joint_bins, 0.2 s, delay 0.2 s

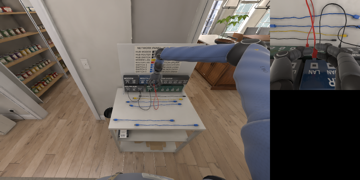R joints 99 33 -110 89 -71 4 58, 877 -206 191, 9 1 -100, 4 100 2, 7, tips 0 -17 158, 15 9 160, -15 16 160. Torso joints 849. Base. Head 0 42. Camera 142 -6 811, 74 0 -67, 0 -100 0

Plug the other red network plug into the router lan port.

127 126 128 121 127 131 123 0 128 128 128 128 128 128 128 128 128 128 128 128 128 128 128
